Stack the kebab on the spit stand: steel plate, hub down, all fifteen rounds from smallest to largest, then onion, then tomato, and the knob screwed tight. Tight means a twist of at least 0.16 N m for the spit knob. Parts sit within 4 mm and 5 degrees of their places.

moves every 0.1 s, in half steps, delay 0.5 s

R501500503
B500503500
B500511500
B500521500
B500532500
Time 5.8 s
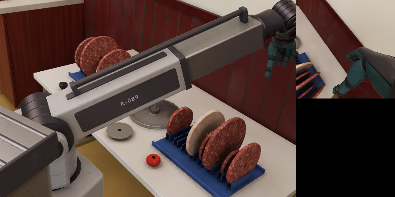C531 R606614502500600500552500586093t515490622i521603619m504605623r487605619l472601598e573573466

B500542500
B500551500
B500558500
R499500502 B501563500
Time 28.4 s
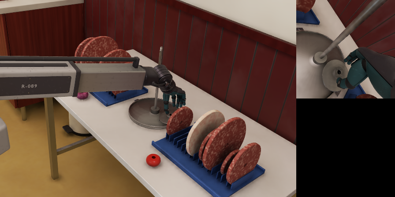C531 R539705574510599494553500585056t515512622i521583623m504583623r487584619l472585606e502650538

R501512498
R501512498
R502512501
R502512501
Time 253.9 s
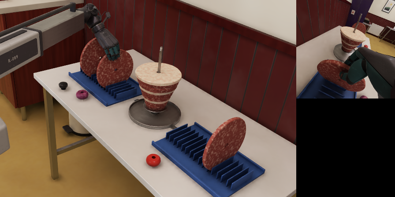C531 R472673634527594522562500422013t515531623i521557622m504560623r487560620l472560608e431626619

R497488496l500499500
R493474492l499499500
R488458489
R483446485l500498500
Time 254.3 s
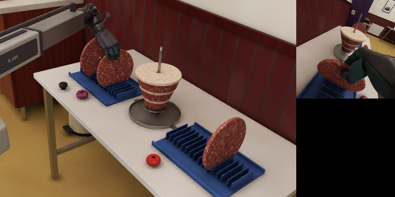C531 R472673634527594522562500422008t516534622i524557622m505558623r488558619l473558607e431626619

R482438478502502501500
R486434470508502502500i495482492l501497499
R504438457522504505500
R523444442537508507500
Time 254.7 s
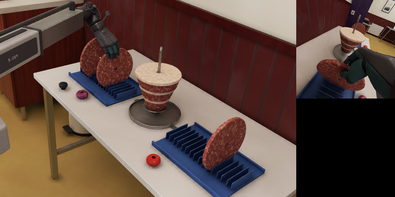C531 R471670633527594522562500422008t516534622i525557622m504557623r488558619l473558608e430624618

R538454434545510509500i492482492l501501500
R543464437547510508500
R544470439549510509500
R543474441549510509500i500482493l499501500
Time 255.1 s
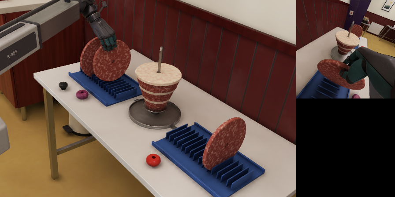C531 R468658629526593525561504421008t516534622i527556621m504557623r488558619l473557607e427614613

R546472440547510508500
R545474442547510508500t509536480i503483494r500499500
R543474441546512510500l499502500
R542474443548512511500
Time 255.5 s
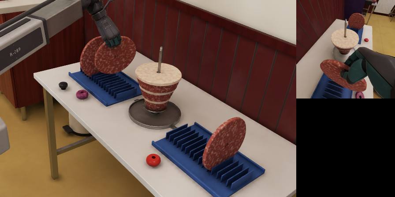C531 R475649617523582552555533423008t513534622i518557621m504557622r488556619l474558607e434604591

R544474444549514509500i501481493r500498499
R544476444547514508500
R541476445547514508500l500502500
R541478445547514508500
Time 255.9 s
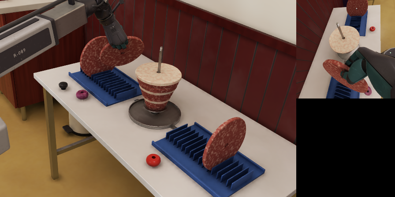C531 R484644607523564573547558434008t513534622i517557621m504557622r488556619l473558607e443601567

R540478444547516508500
R540480444547518508500r500499500l500502500
R542482443547518508500
R543486441546518510500
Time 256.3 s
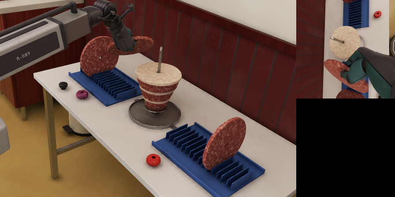C531 R494637595528535589535583456008t513534622i516557621m504557622r488556618l473560607e449602547

R543488441546520512500
R542492443544520511500
R539496450540518509500
R532498458534516508500
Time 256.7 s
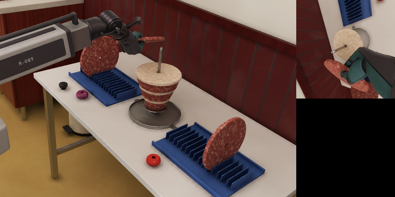C531 R503632583538506592526595483008t513534622i517557621m504557622r488556619l473563607e454606529

R521500472521510506500
R513498484514506503500
R508498493511504501500
R504500497
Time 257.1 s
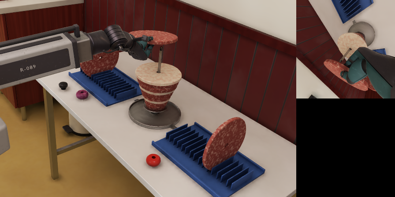C531 R512629571551482584518598510008t513534622i517557621m504557622r488557619l473563607e457612516

R502500501504500500500
hold
hold
Rt509537479i503481493m500491496l500501500
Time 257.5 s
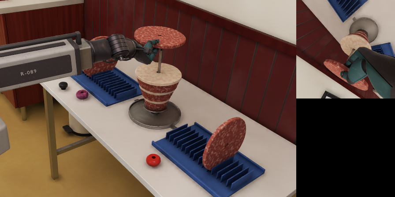C531 R517628565557473577515596522008t513534622i517557621m504557622r488557619l473563607e459616510

hold
hold
hold
R498498504
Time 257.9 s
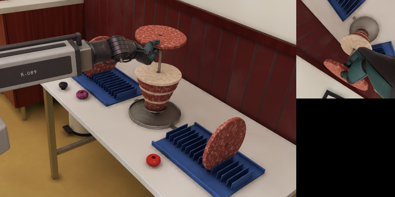C531 R517629565558472577515596524008t513534622i517557621m504557622r488557619l473563607e459617509

hold
hold
hold
R506508501501500498500
R512518499497502496500
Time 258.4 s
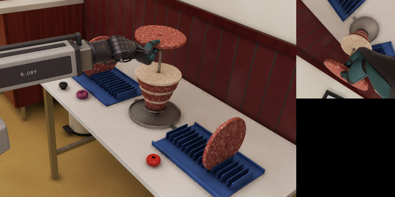C531 R517629565558472577515596524008t513534622i517557621m503557622r488557619l473564607e459617509

R512524499496502496500
R507524499
R504522500501500498500
R502520501
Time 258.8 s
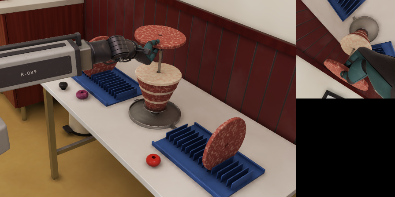C531 R517629565558472577515596524008t513533622i517557621m503557622r488557619l473564607e459617510

R502518501
R501520503
R502520501t510537478i503480492m501492497r499499500l500501500
R500520500
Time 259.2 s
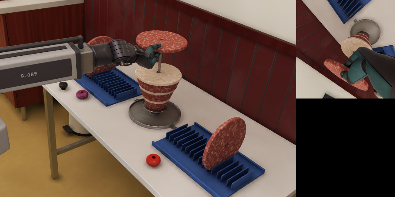C531 R519633565557473577517596521008t513533622i517557621m503557622r488557619l473564607e460620510

R500528500500500500500
R499536502498500504500i501482493
R499536502491500509500
R499534502485500512500
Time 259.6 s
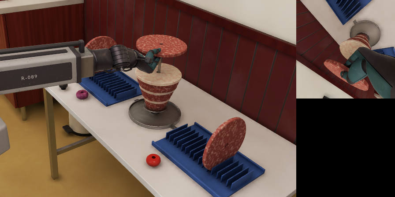C531 R519638565557473577518596521008t513533622i517557621m503557622r488557619l473564607e461624510

R500530500487502512500
R502526501492502507500
R502514501496500504500
hold
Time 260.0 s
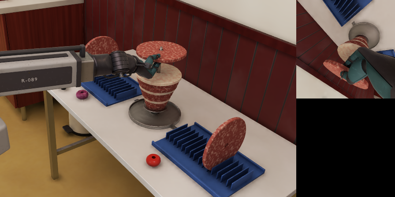C531 R519644564558474578517597519008t513533622i519556621m504557622r487558619l473565607e461629510

R500498500
hold
R500500500500500500500t508529486i501486495m501493498l500499500
R497502496493500505500t503511497i501495499m500498500r500499500l500500501
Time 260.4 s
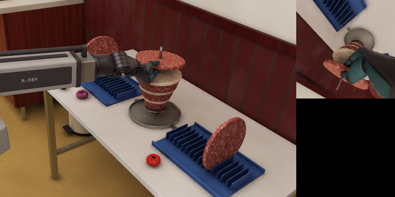C531 R519651564559485579510599510008t513534622i519557621m504557622r487558619l473565607e462629512

R494504495485500512500t500499500i499500500m500501500r500501500l500501500
R493508492480502517500i499501500
R495512488478502518500t500499499m500500499r500501500l500503500
R493514487475502519500i500501500m500500499l500502500
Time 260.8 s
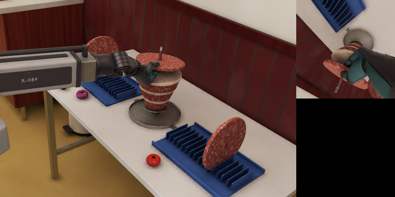C531 R519653565559488580509599508008t513534622i519557621m504557622r487558619l473565607e462629512

R492512489477500520500t500497499i500502500m500502499r500502499l500503500
R489508486485500512500t500494500i500506500m500506499r500508500l500506500
R488506485t501493500i501511500m500510499r500509499l501507500
R486506484t501496500i501511500m501510499r501508499
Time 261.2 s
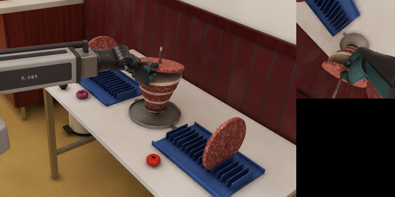C531 R518655563560503580500600496013t513532623i519559622m504560623r486560620l472566607e463625513

R487508482499500502500t501499500i502508500r502505498l500503500
R487510482t501501500i502503500m501503500l500501500
R487510482i501498500m500499500l500499500
R485508481i500495500m500496500r500497501
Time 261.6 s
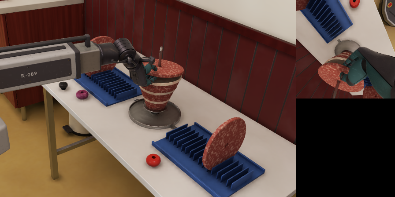C531 R516658560559520578490598483022t513528622i519565622m503565623r486566620l472572608e465621515

R487504473498500499500i500495501m500495501r499497501l500498500
R498502452488494494500l500498500
R516498429474488489500i500498500r500498500l500497500
R540496417463484484500m500499500
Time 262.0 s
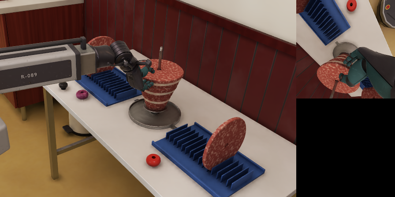C531 R513659556559520578490598482034t515526622i521574622m504575622r488573618l472576608e462622512

R562494417456480480500
R575492419450480479500
R578490421448480478500
R577490423450478479500
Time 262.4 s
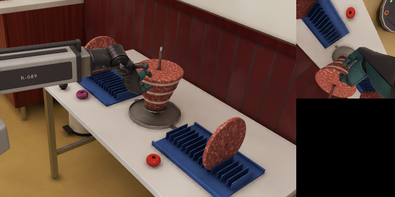C531 R511660548558523578493597476028t515526622i521569623m504570623r487570619l473573608e459622507

R581490424450478479500
R582490427449480481500
R582490427449480481500
R582490427449478481500
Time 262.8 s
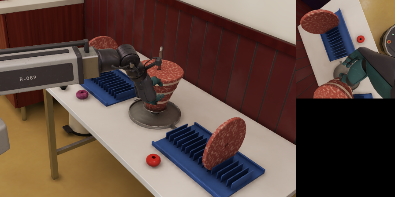C531 R523659530551540576511584448027t515526622i521568623m504569623r488569619l473571608e467618499

R584490428449478481500
R584494432450480484500
R584500435450480484500
R577508445456480485500
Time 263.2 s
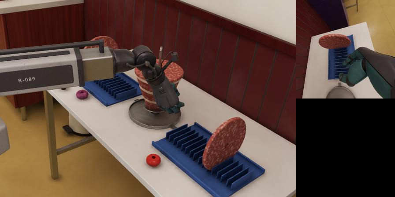C531 R540658514546559566532559426027t515526622i521568623m504569623r488569619l473571608e479616495

R567512460463484488500
R551514474473488491500
R536514487483492494500
R518508496
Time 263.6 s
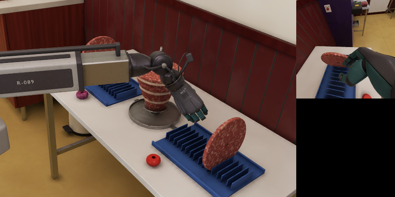C531 R554657500544573552549529418027t515526622i521568623m504569623r488569619l473571608e492616490

R506502501
hold
hold
R513514513498500499500
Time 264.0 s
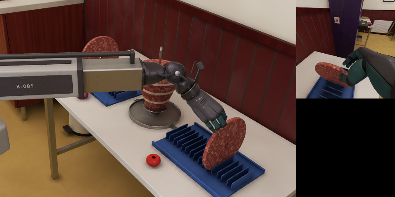C531 R569660490545581537561502421027t515526622i521568623m504569623r488569619l473571608e502620486

R524528523
R529538526
R525540522
R520534517
R514526512
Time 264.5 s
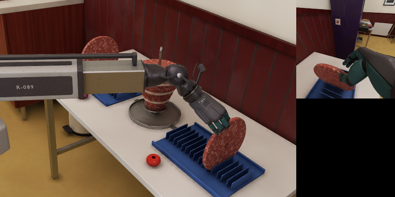C531 R571660489545582536562500421027t515526622i521568623m504569623r488569619l473571608e504622486

R507514508
hold
R501500503
hold
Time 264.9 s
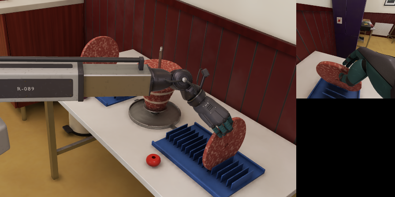C531 R575666493546582535562499421027t515526622i521568623m504569623r488569619l473571608e509628490

Rt500501500m500498500l500497500
Rt500505500i500496500m500495500r500496500l500493500
Rl500494500
Rt500505500i500496500m500495500l500494500
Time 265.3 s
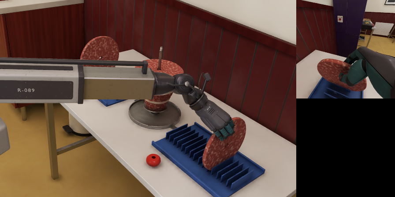C531 R578671495546582535562499421027t515526622i521568623m504569623r488569619l473571608e511631492

Rt500504500i500496500m500495500r500496500l500496500
Rt500504500i500496500m500495500l500496500
Rt500504500i500496499m500495500r500496500l500496500
Rt500504500i500496499m500494500r500496500l500496500
Rt500499500m500500499r500496500l500496500
